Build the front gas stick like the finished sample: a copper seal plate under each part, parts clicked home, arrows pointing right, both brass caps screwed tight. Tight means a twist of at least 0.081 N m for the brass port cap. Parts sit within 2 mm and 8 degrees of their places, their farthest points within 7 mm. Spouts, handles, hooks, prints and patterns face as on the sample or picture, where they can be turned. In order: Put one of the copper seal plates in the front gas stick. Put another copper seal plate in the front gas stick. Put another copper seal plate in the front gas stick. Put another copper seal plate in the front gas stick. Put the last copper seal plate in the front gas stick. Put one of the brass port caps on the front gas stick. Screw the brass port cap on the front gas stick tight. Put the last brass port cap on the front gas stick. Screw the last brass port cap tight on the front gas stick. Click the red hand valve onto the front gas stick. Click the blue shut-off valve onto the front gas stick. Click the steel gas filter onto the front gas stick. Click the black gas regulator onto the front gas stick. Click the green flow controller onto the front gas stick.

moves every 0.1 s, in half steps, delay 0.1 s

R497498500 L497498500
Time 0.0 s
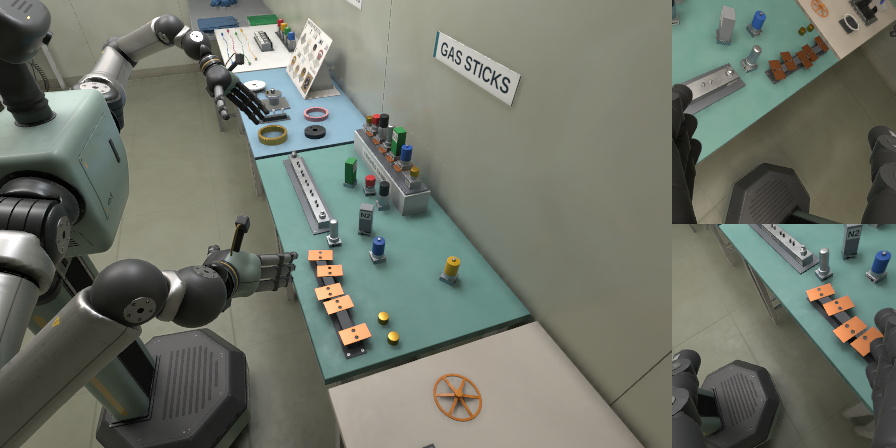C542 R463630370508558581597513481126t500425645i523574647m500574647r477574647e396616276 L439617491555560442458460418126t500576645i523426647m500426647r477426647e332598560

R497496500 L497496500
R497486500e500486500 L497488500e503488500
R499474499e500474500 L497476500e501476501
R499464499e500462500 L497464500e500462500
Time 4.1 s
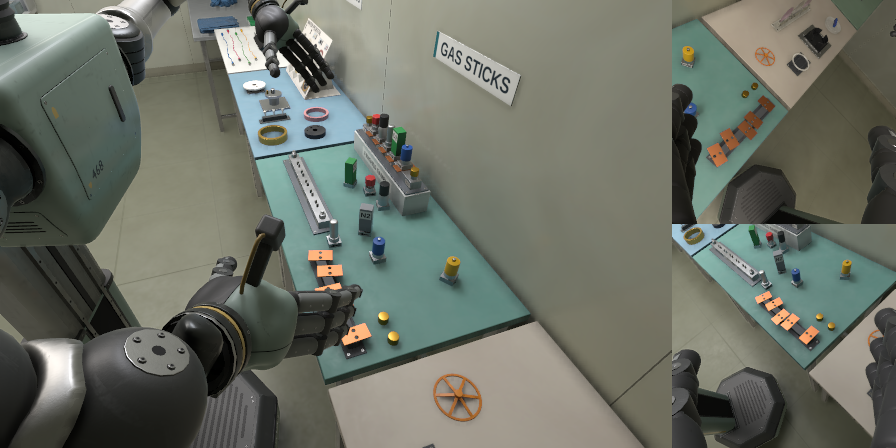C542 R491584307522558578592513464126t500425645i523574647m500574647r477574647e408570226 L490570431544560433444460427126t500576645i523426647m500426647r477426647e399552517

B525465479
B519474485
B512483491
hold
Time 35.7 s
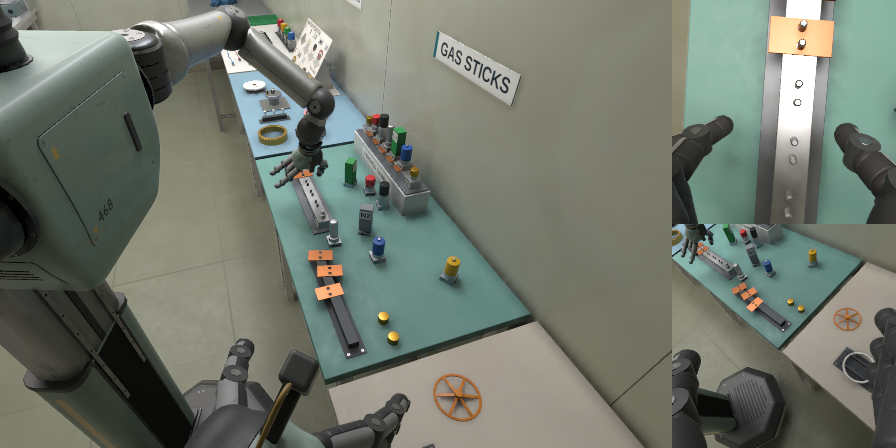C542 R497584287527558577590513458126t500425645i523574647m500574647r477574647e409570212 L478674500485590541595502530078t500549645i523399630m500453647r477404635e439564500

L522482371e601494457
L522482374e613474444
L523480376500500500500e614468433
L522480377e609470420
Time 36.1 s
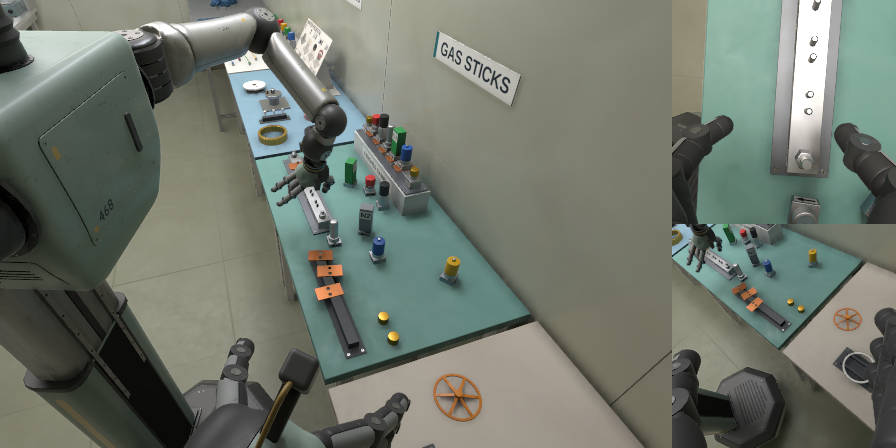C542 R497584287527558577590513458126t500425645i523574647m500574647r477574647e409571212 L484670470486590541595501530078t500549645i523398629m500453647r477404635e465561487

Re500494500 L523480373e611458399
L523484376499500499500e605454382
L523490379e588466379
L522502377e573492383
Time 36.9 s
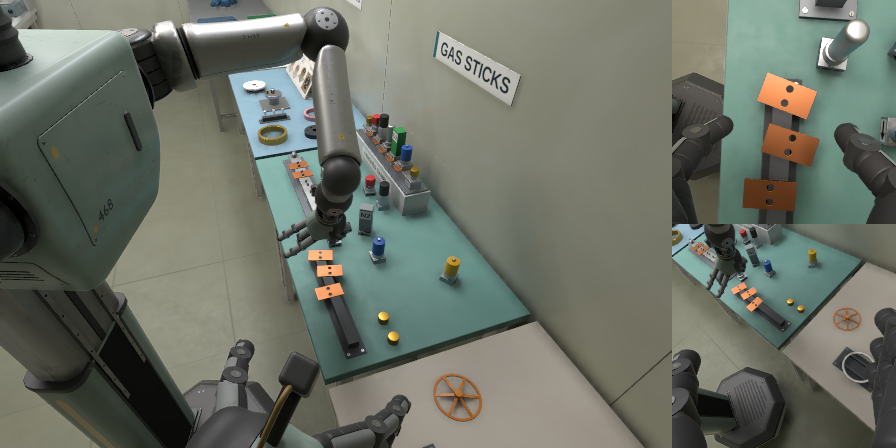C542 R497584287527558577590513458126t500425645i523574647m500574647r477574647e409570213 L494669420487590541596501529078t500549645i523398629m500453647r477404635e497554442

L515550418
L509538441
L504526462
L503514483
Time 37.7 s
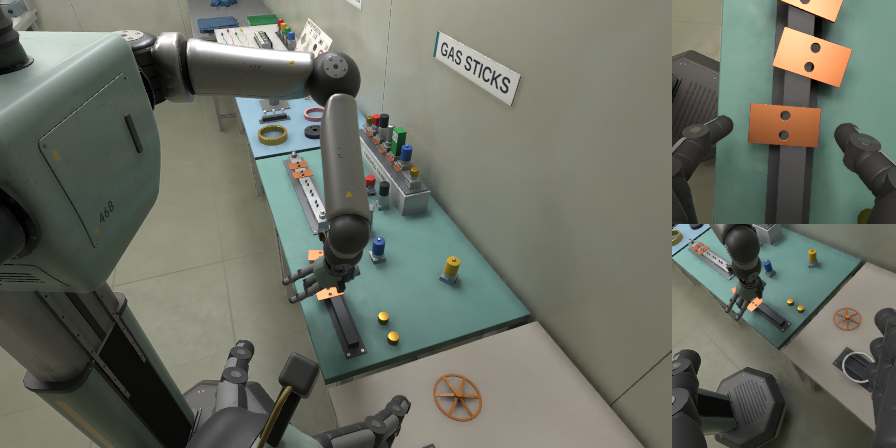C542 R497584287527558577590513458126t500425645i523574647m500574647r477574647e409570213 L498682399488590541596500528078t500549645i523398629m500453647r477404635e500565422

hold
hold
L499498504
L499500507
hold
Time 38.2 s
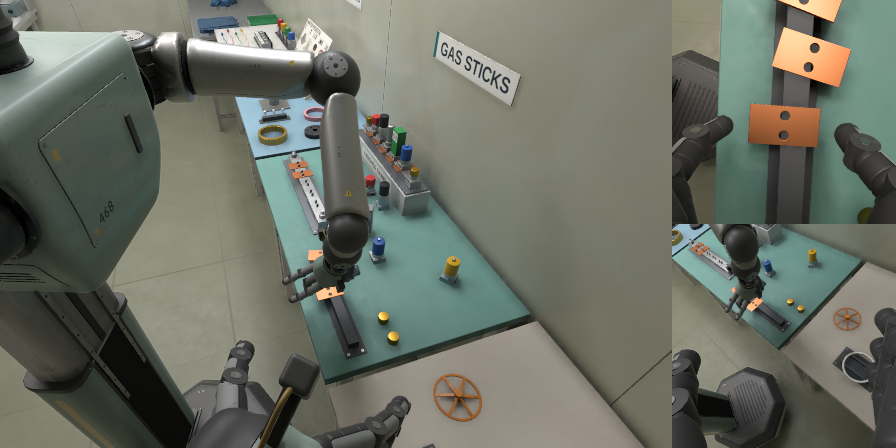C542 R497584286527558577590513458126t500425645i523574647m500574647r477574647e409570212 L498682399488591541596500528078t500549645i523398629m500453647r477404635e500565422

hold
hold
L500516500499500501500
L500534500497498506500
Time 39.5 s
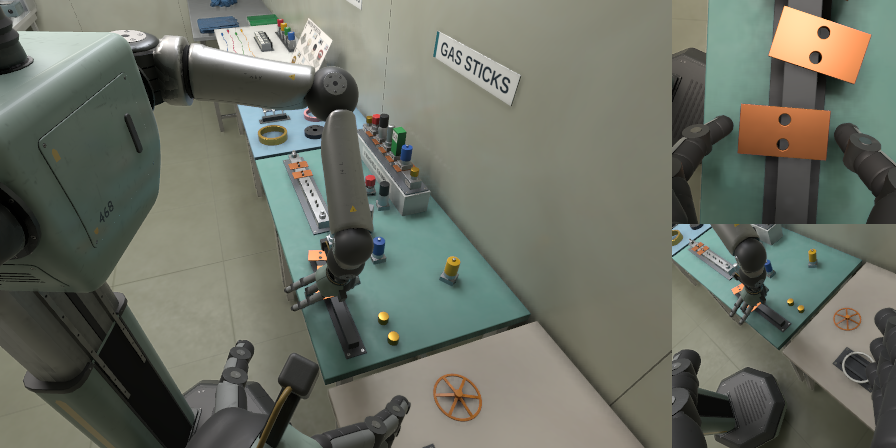C542 R497584287527558577590513458126t500425645i523574647m500574647r477574647e409570212 L498691399485591540596503529078t500549645i523398629m500453647r477403634e500572421

Lt500489500m500510500
Lt500491500m500505500
Lt500501500m500501500
Lt500498500i500503502m500508499r500501500
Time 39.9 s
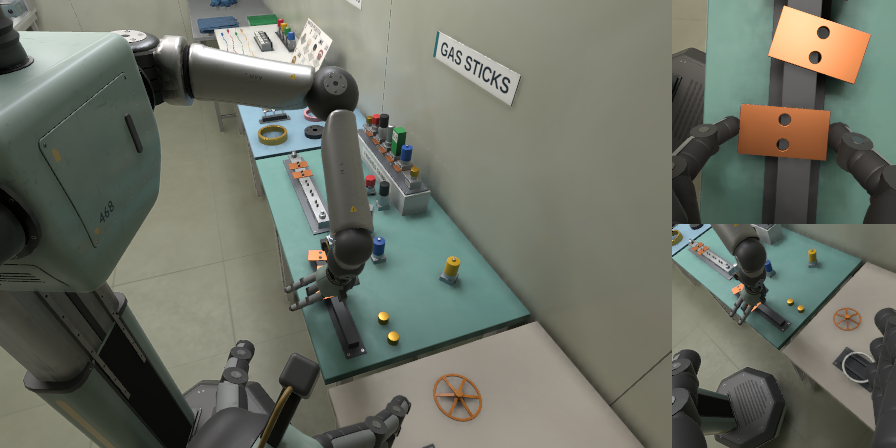C542 R497584287527558577590513458126t500425645i523574647m500574647r477574647e409570213 L498691399485591540596503529065t500542645i523398629m500459647r477399631e500572421

Li500506505r500503503
Lt500496499i500506505m500508499r500504503
Lt500495499i500506505r500503502
L499496501i500506505r500503502
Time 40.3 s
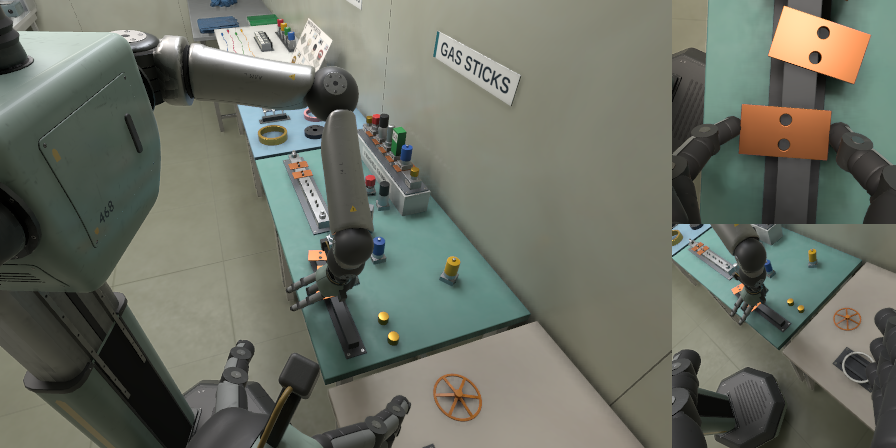C542 R497584287527558577590513458126t500425645i523574647m500574647r477574647e409570212 L498691399485591540596503529064t500543645i523402633m500461647r477403634e500572421

L497480503i500507505r500505504
L497464508i500505503r500506504
L491452534
L486448565i500502501r500501501e497450562
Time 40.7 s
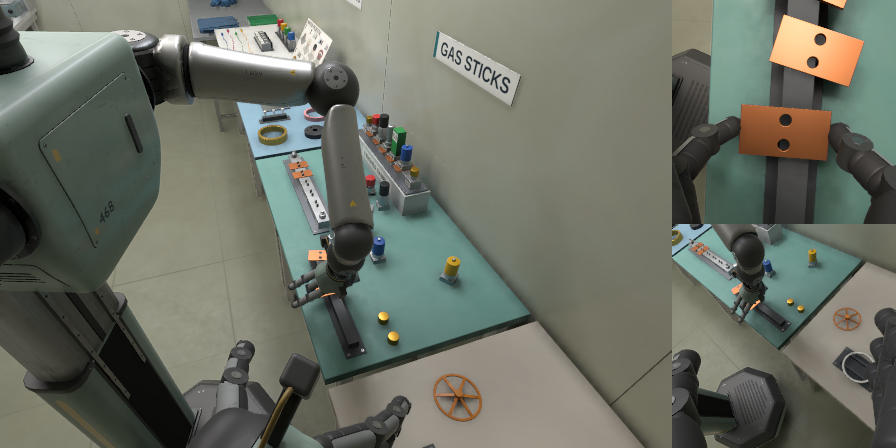C542 R497584286527558577590513458126t500425645i523574647m500574647r477574647e409570212 L498687400485591540596503529064t500542645i523410639m500461647r477408638e500569422

L480454593i500503501r500502501
L478460609
L477464613r500500499
L477462616r500501500
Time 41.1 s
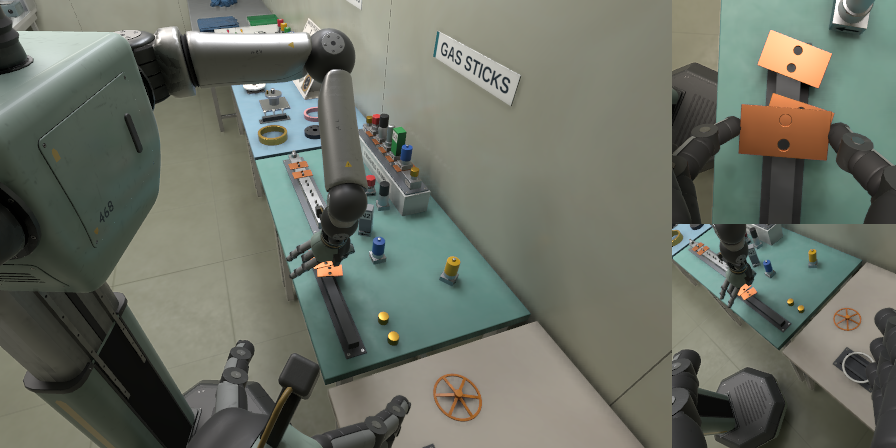C542 R497584287527558577590513458126t500425645i523574647m500574647r477574647e409570212 L495677417485591539596503529064t500542645i523414640m500461647r477412640e498559440

L475462614e456458595
L475462614e447460592
L478464612500498500500e437464593
L477464616e425472597
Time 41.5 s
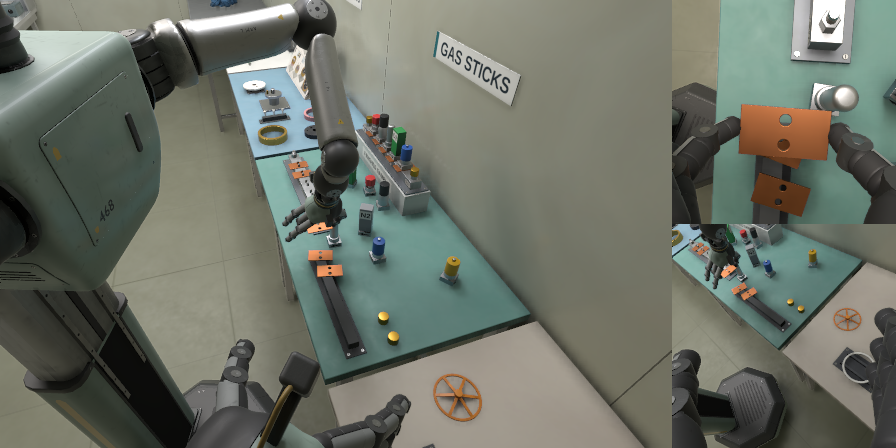C542 R497584287527558577590513458126t500425645i523574647m500574647r477574647e409570213 L490669442485591539596503529064t500542645i523414640m500461647r477412640e488550462

L477464616e409488601
L474466616e400500596
L477474616e402502577
L477486616e402512566
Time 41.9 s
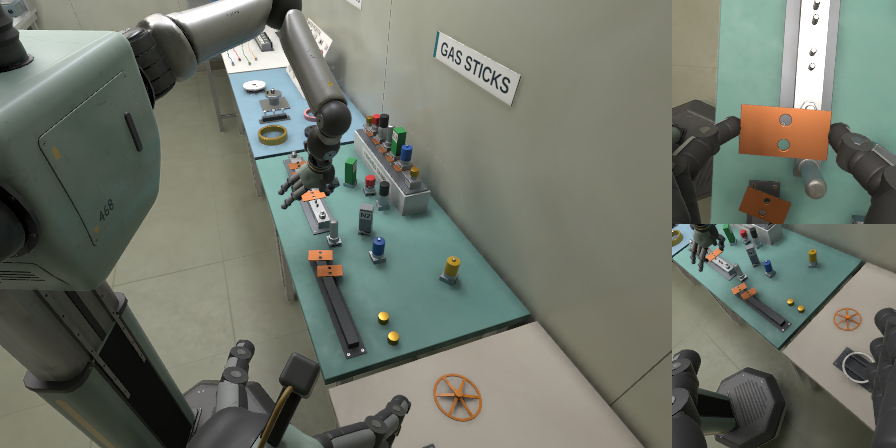C542 R497584287527558577590513458126t500425645i523574647m500574647r477574647e409570213 L485662467484591539595504530064t500542645i523414640m500461647r477412640e468547484

L477506616501498499500e404532559
L477526613e406554550
Re501494499 L478548606e426560534
Re501496499 L480564596503500500500e449554520
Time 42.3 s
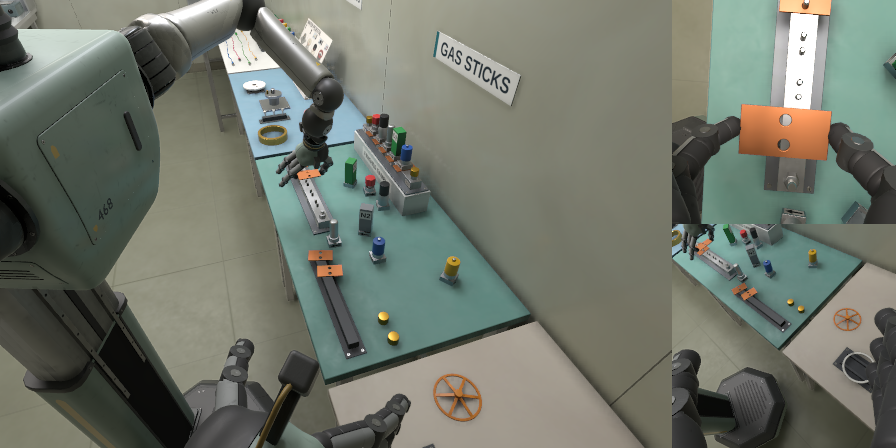C542 R497584287527558577590513458126t500425645i523574647m500574647r477574647e409570213 L481663491484591539595503531064t500542645i523414640m500461647r477413640e446553498

L485566582e469540508
L487562566503500497500e483532503
L491546545e492522500
L494530528e499516499
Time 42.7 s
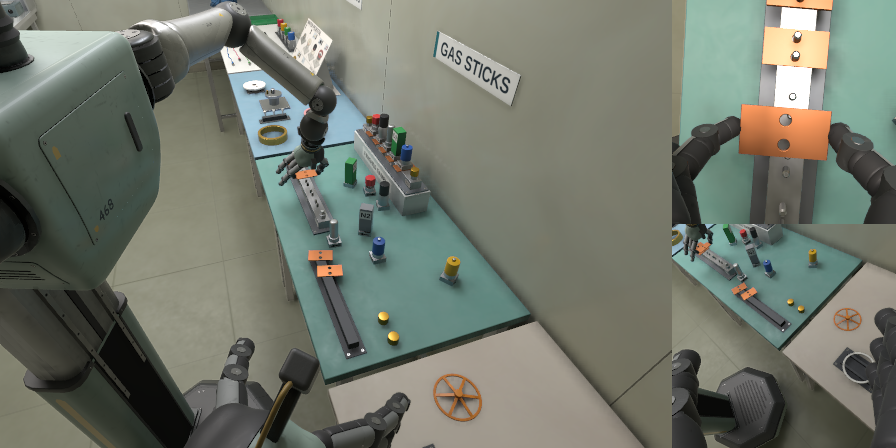C542 R497584287527558577590513458126t500425645i523574647m500574647r477574647e409570212 L477677509483590539595504531064t500542645i523414640m500461647r477413640e438563500

L496520513e501510499
L499514501
L499508499
hold
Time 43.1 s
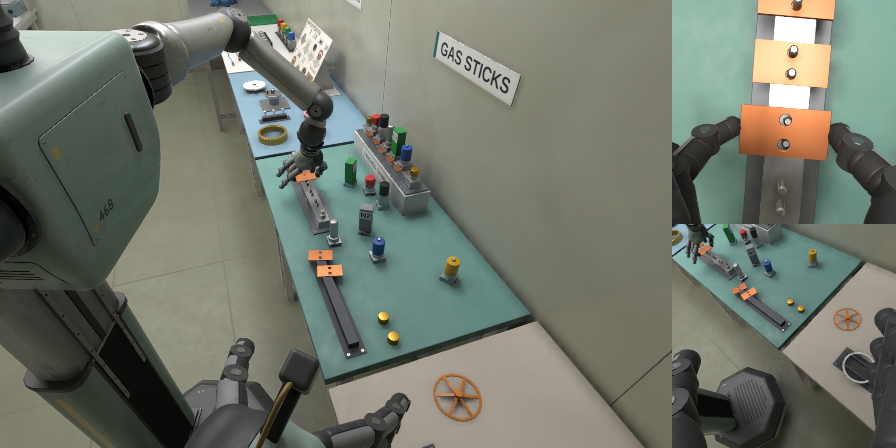C542 R497584287527558577590513458126t500425645i523574647m500574647r477574647e409570212 L477682513484590540595503531064t500542645i523414640m500461647r477413640e437565500

hold
hold
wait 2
L497498497
hold
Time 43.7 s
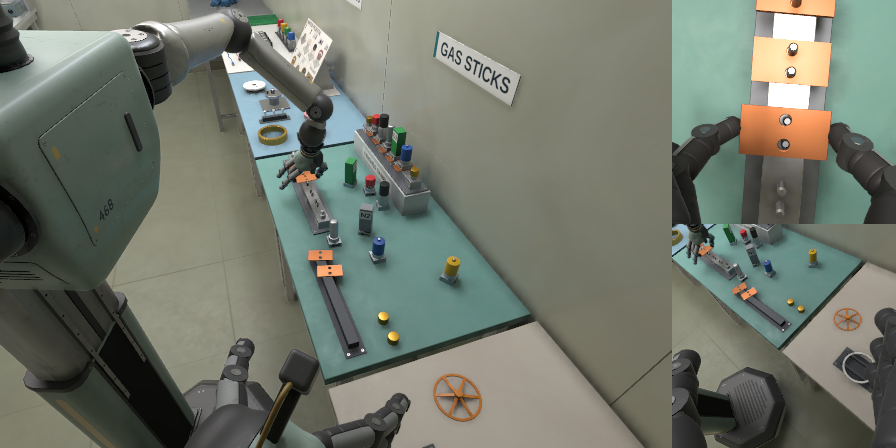C542 R497584287527558577590513458126t500425645i523574647m500574647r477574647e409570212 L477683513484590540595503531064t500542645i523414640m500461647r477413640e438565500

hold
L499498499
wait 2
L500500500496500499500
L501504501493500499500
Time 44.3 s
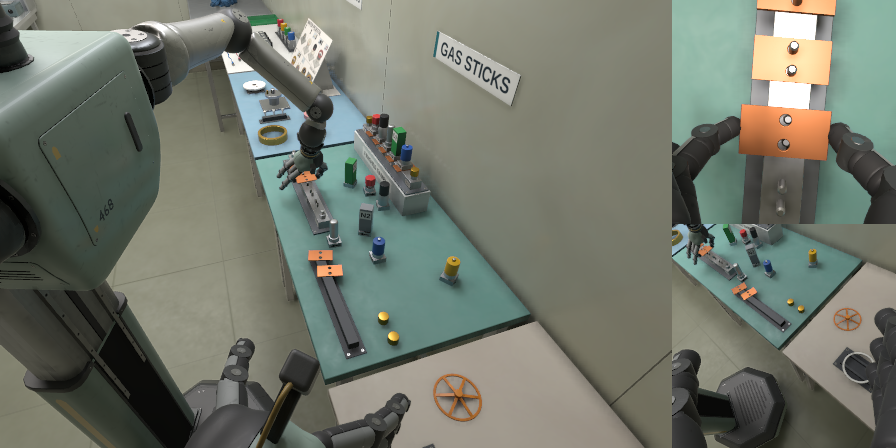C542 R497584287527558577590513458126t500425645i523574647m500574647r477574647e409570212 L477683513484591539595503531064t500542645i523414640m500461647r477413640e438565500

L501502501
L500500500497500500500
L500498500499500499500
hold
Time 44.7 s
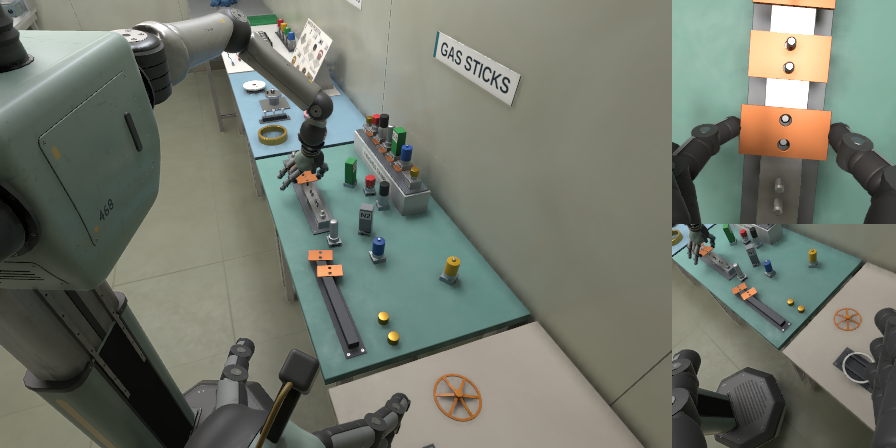C542 R497584287527558577590513458126t500425645i523574647m500574647r477574647e409570212 L477684513485592536595504531064t500542645i523414640m500461647r477413640e437565500

L497498500
L497500500
L496504499
L497508500
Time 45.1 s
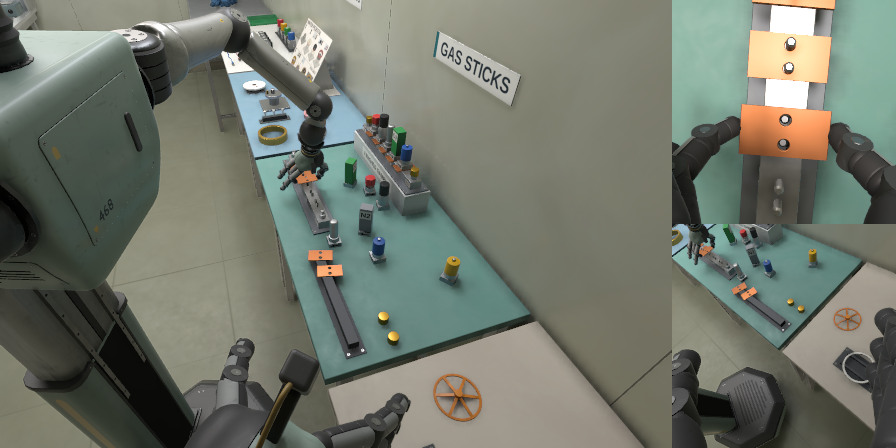C542 R497584287527558577590513458126t500425645i523574647m500574647r477574647e409570212 L477684513485592536595503531064t500542645i523414640m500461647r477413640e437565500

L497510500
L497516500
L499518499
L499512499
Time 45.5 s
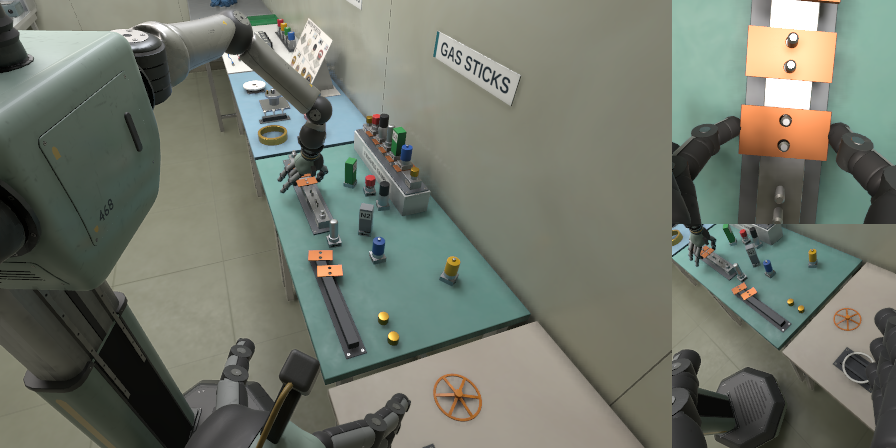C542 R497584287527558577590513458126t500425645i523574647m500574647r477574647e409570212 L477687513485592536595503531064t500542645i523414640m500461647r477413640e438566500

hold
hold
hold
Lt500498500m500504500
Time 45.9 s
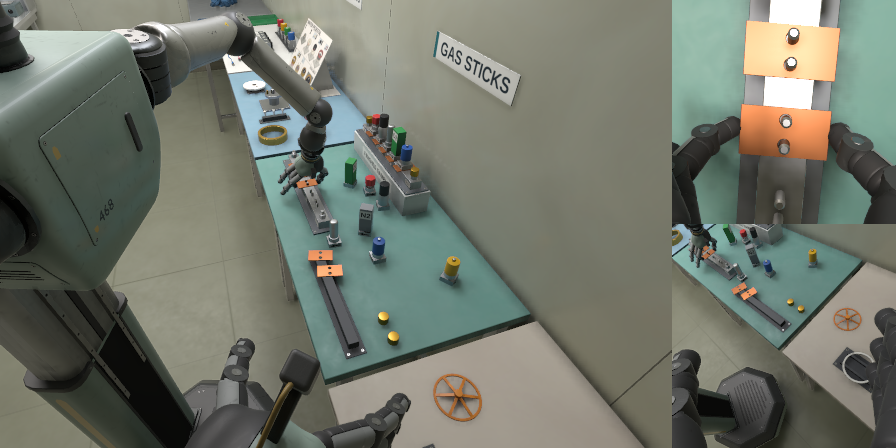C542 R497584287527558577590513458126t500425645i523574647m500574647r477574647e409570212 L477688513485592536595503531064t500542645i523414640m500461647r477413640e439567500

L499500501t500499500m500500501
Lt500501500m500499500
L499500499
L499498499t500502500m500500499
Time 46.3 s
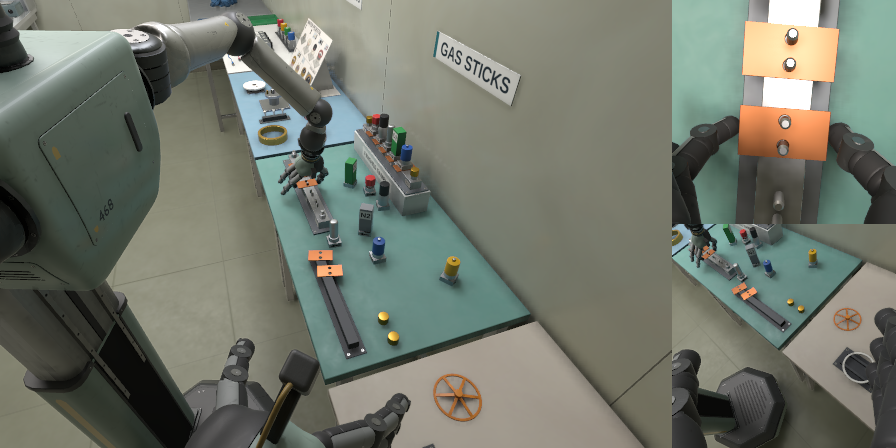C542 R497584287527558577590513458126t500425645i523574647m500574647r477574647e409570212 L477688513485592536595503531066t500543645i523414640m500459647r477413640e439567500

L497494500t500502500m500499500
L497478500t500505500i500499499m500495500r500499499
L499460493t500505500i500492495m500494500r500492495
L504446467500502500500i500491494r500489493
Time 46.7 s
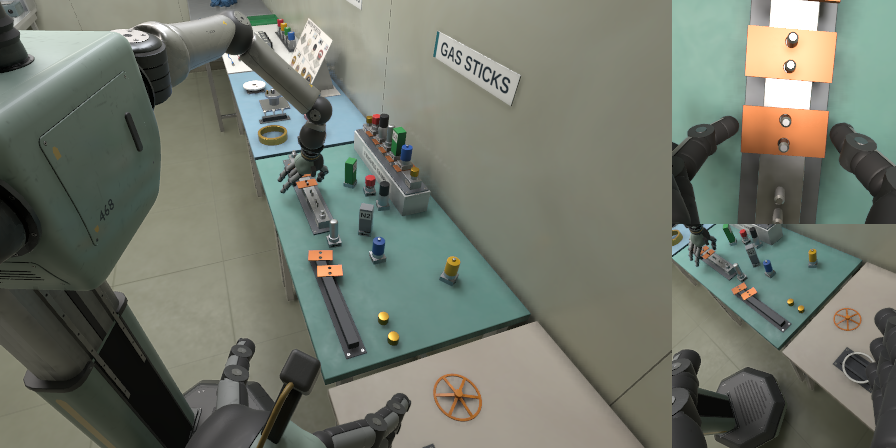C542 R497584287527558577590513458126t500425645i523574647m500574647r477574647e409570212 L477684513485592536595503531074t500547645i523412639m500455647r477411639e437566500

L510444436501504501500t500502500i500488492r500489492
L519454408503508500500i500491494r500493494
L523466387503508500500i500493495r500495496
L525474380501508501500e574500475
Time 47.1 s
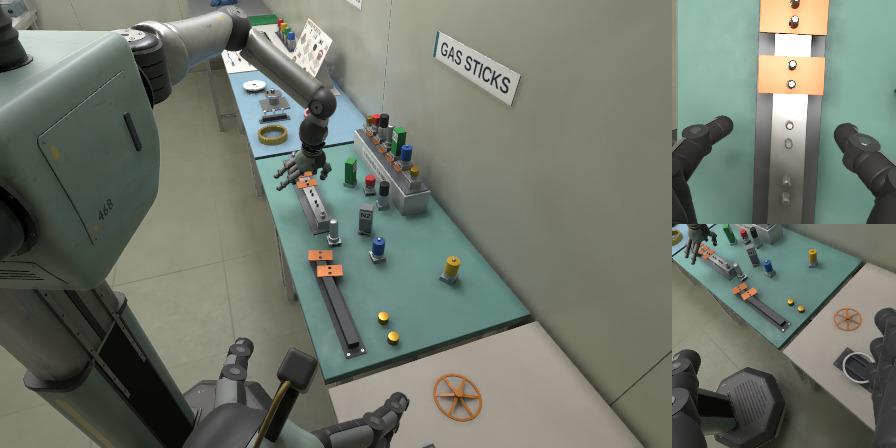C542 R497584287527558577590513458126t500425645i523574647m500574647r477574647e409570212 L480675498487592538596502527078t500548645i523400631m500453647r477400631e438564500

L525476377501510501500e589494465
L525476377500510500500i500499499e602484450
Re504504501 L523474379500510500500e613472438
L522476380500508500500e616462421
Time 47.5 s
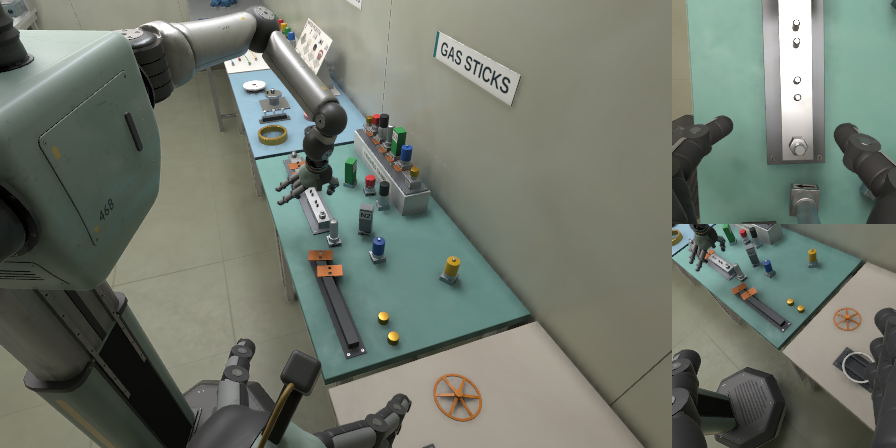C542 R497584287527558577590513458126t500425645i523574647m500574647r477574647e409570212 L487670472491591539598501520078t500548645i523398630m500453647r477398629e456563493

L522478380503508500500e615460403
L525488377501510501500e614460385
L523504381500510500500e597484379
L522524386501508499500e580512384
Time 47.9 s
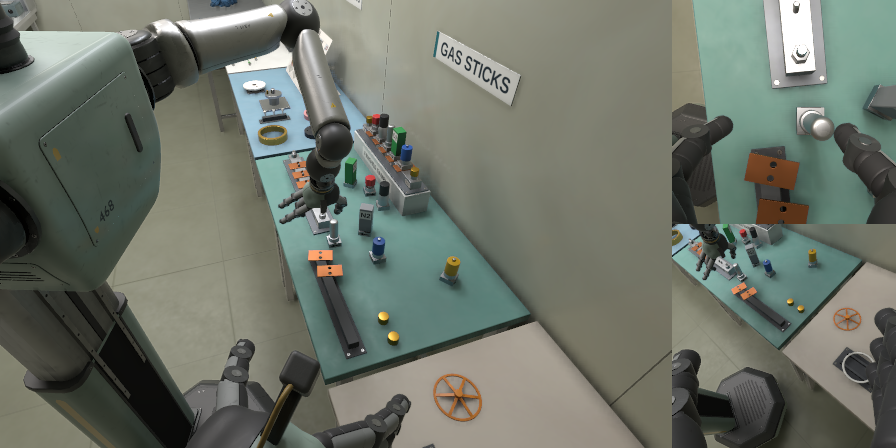C542 R497584287527558577590513458126t500425645i523574647m500574647r477574647e410571213 L492667446494591542599501513078t500548645i523398629m500453647r477398629e481555472

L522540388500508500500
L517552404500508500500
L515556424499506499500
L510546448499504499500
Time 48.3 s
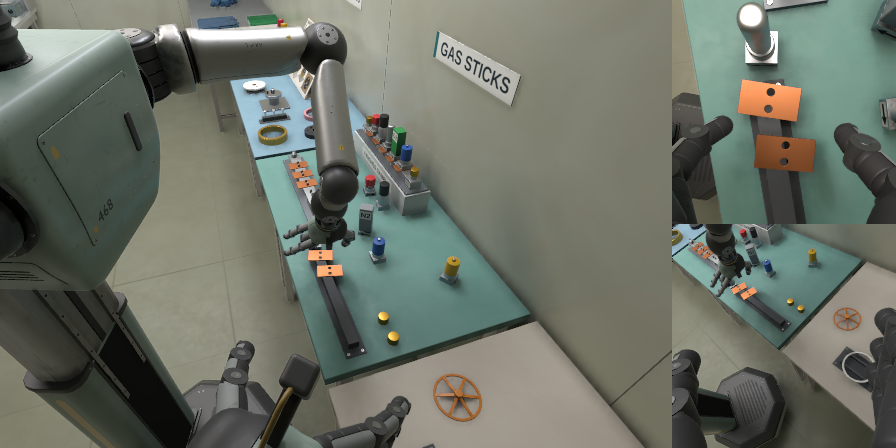C542 R497584286527558577590513458126t500425645i523574647m500574647r477574647e409571213 L497677421497590543600500507078t500548645i523398629m500453647r477398629e496563444

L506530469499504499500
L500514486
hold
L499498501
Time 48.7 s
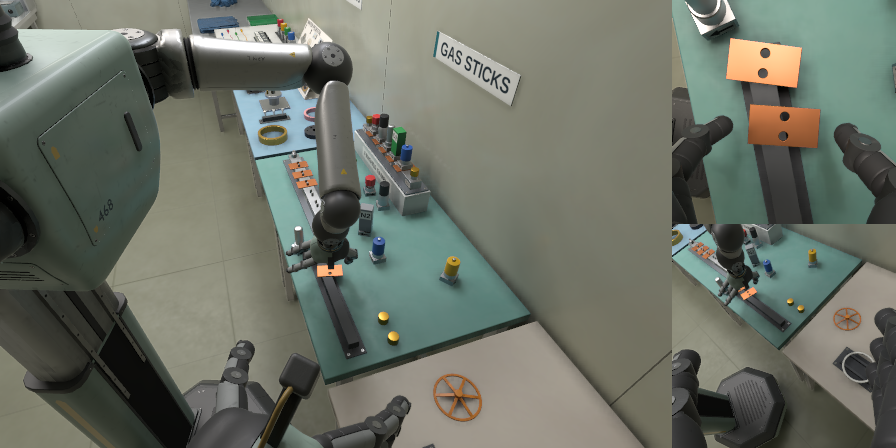C542 R497584287527558577590513458126t500425645i523574647m500574647r477574647e409571213 L498682416498590543600500505078t500548645i523398629m500453647r477398629e497567439

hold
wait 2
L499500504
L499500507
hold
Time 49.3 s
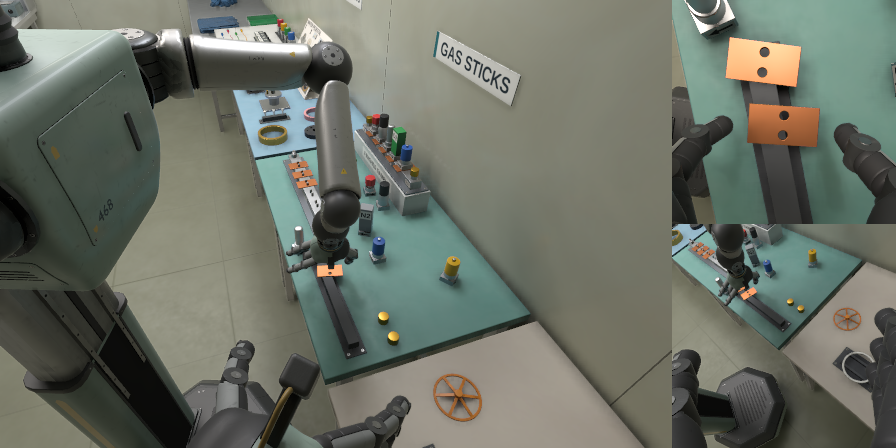C542 R497584286527558577590513458126t500425645i523574647m500574647r477574647e409571213 L498682416498591542600500505078t500548645i523398629m500453647r477398629e497567439

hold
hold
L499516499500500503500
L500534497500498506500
